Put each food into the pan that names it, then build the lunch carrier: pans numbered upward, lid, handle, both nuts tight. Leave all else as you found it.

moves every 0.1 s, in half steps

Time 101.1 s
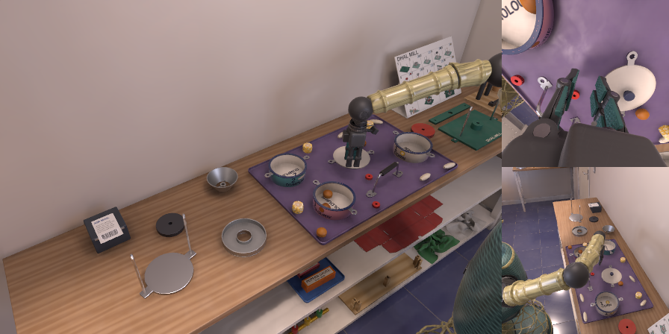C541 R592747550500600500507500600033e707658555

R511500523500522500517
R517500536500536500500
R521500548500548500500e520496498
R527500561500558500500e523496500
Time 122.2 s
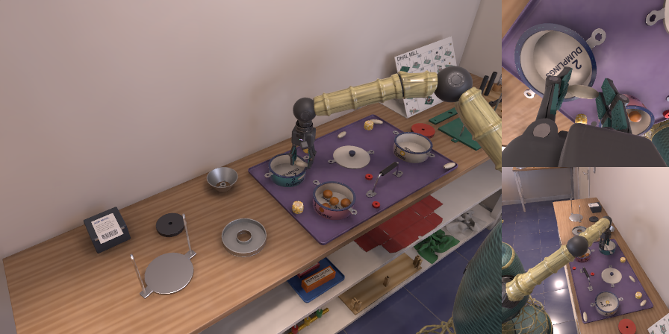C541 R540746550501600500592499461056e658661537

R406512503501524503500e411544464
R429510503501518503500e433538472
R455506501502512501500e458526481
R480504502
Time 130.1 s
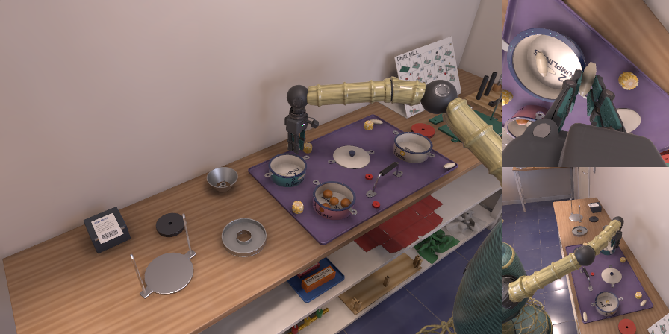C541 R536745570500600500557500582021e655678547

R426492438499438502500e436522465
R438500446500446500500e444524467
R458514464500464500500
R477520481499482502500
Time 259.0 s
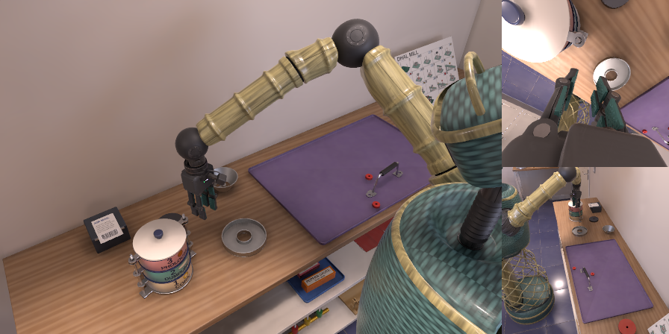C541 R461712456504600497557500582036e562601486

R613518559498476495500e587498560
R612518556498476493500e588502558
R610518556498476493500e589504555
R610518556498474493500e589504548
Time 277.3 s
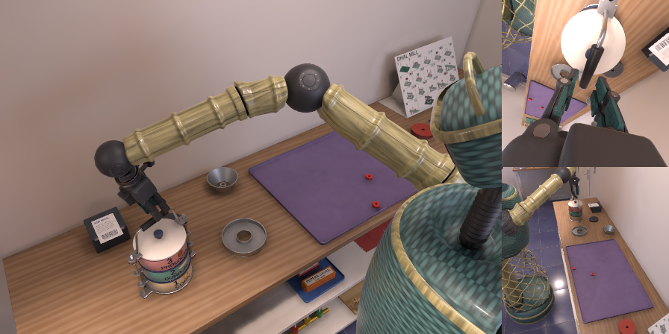C541 R428695441519595523424500565034e529618460

R558438523497490501500e561450549
R592472539497486503500e585450579
R607506546495484502500e593462590
R609530545495484502508e591478590
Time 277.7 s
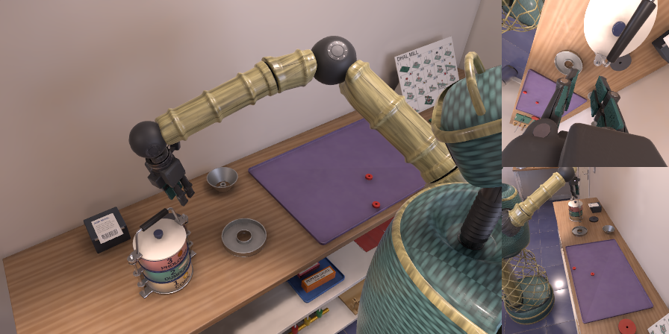C541 R447691449514596522417499556034e545608474

R608542542496484501500e591488585
R607544540494484500500e591496579
R608542542493484502500e592500575
R611542546493484502500e597506574
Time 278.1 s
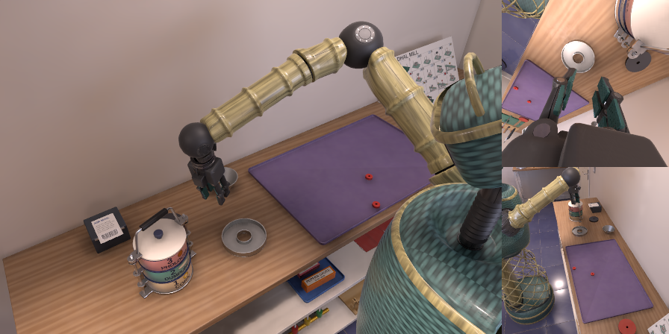C541 R471700458509597521411499545042e566606492

R610542543494484500500e596510570
R609544541496482501500e596514564
R607542540496482501500e598516558
R606540542494484500500e601522555
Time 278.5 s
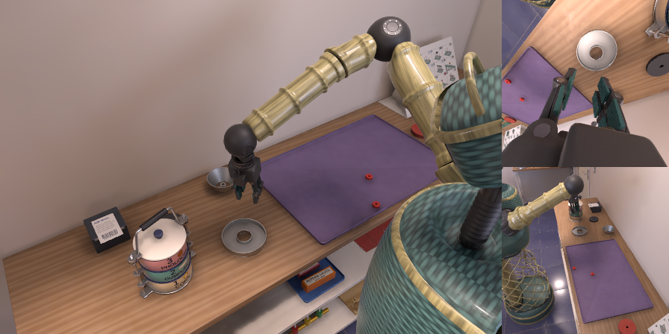C541 R494709467506598518406499533042e588609506

R606540542494484500500e607526553
R608542542494484500500e610530548
R606542542496484501500e612532542
R606540542496484501500e616534537
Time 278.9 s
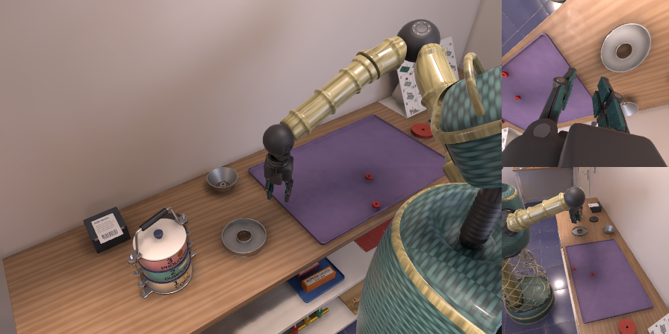C541 R515717476503599515403499523042e612615517

R606540542494484498500e620540534
R606540542494484498500e622544526
R606540542496484501500e627546517
R607540540496484501500e633548509
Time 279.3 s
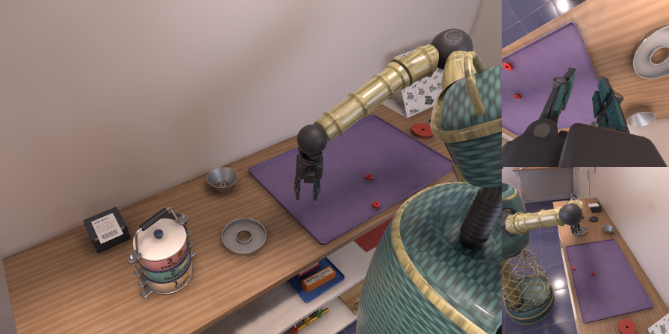C541 R542728486500599511400499509042e640625523

R607540540494482498500e635556503
R606540542494482498500
R605540544496484499500
R606540542496484499500e639566473
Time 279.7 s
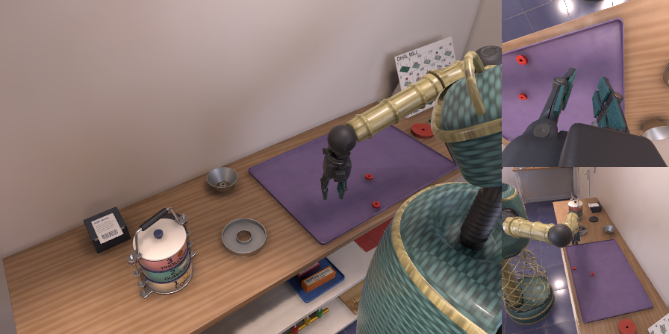C541 R565737495499600507400499495042e671637521

R607540540496484499500e640578463
R606540542496484499500e636582452
R604538543494484498500e628582443
R600538540495484496500e618586438
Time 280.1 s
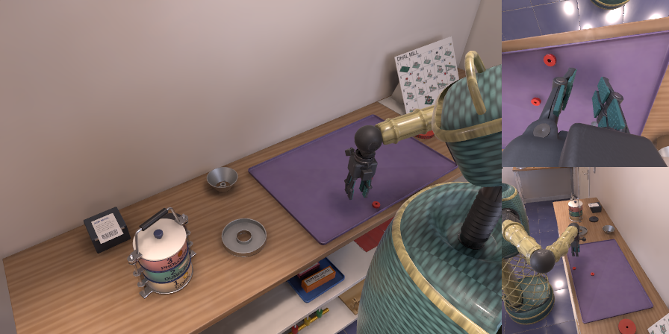C541 R589746504498600502402499483042e702656510

R595536538497486497500
R587532535499488497500
R564522529499490497500
R542516519499494497500
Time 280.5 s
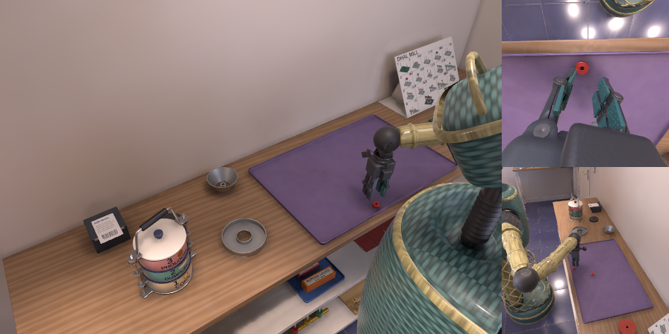C541 R605752511499600500403499474042e722674496

R519506511
R506500502
R500498500501500498500
hold
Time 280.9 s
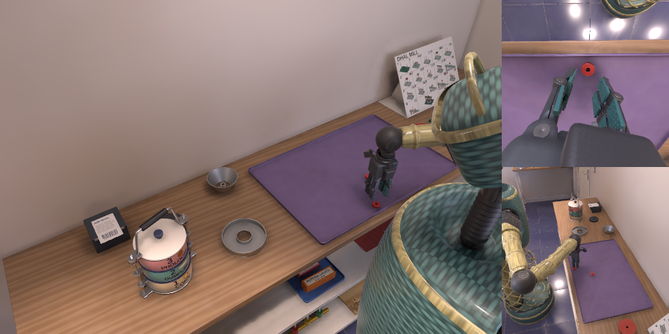C541 R607753511500600500404500473042e724676494

hold
R498498499
hold
hold
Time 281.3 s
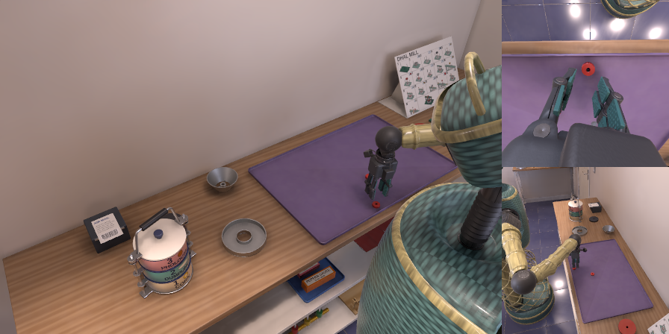C541 R607753511500600500404500474042e724676494

R498500499
hold
R498504499
R498514499
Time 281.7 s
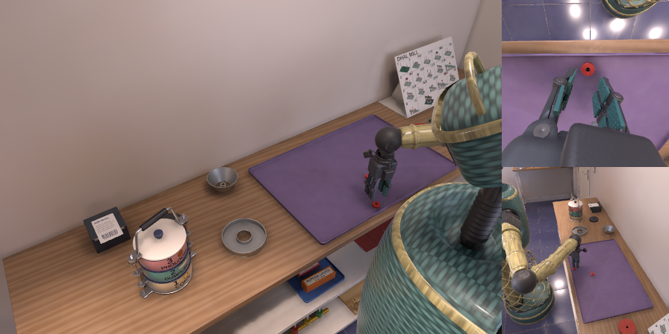C541 R607754512500600500404500474042e724676494

R498528499
R498542499
R498544499
R498534499
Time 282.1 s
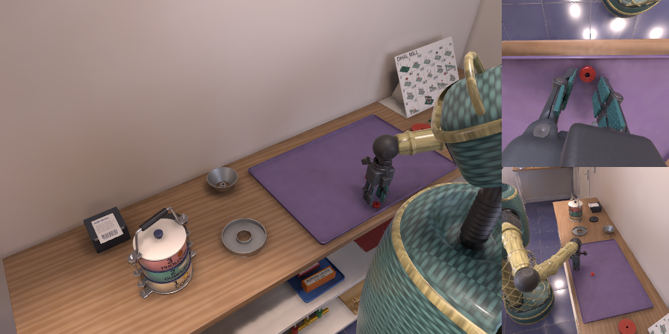C541 R606762512500600500404500474042e722674496

R498520499
hold
R501500498
R501498498500500500460
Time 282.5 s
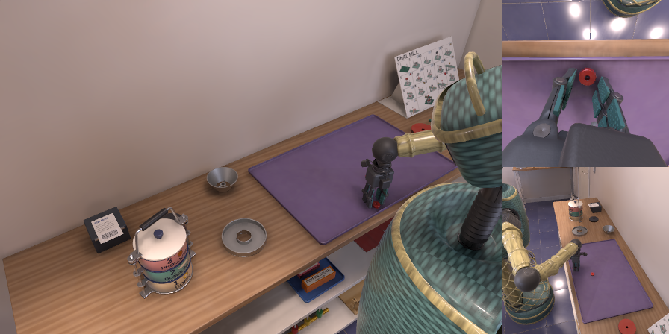C541 R607764512500600500404500474042e721673497

R500498500500500500460
R498500499500500500460
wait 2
R500500500
hold
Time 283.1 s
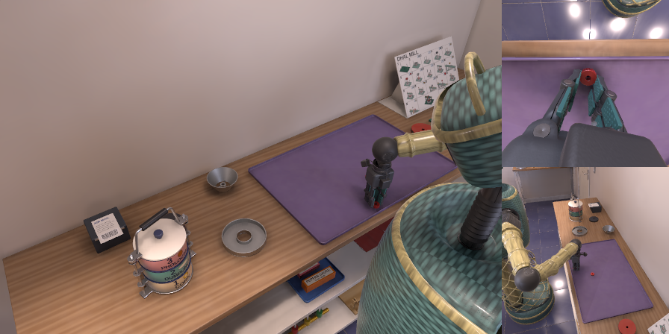C541 R606764512500600500404500474025e721673497

hold
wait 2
R492486497
R483472494
R460464488
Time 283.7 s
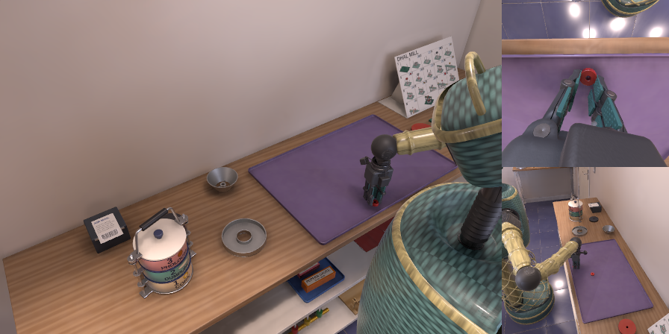C541 R604760511500600500404500474025e720672498

R437462480500502500500
R414462474500504500500
R402462470500504500500e389422567
R395462467500504500500e380424564
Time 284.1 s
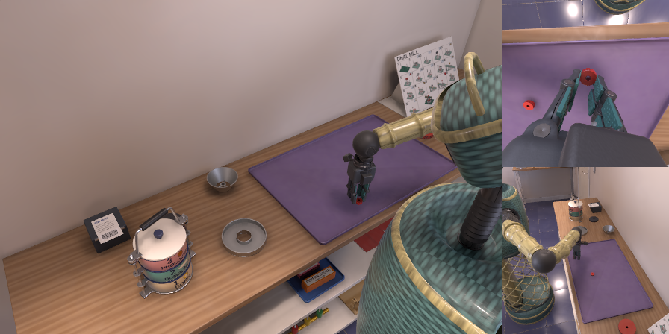C541 R585752506501600501403501476025e701657511

R389462465499506502500e370428556
R387462464499506502500e367432546
R386464464499504502500e364442537
R385464466499504502500e369448528
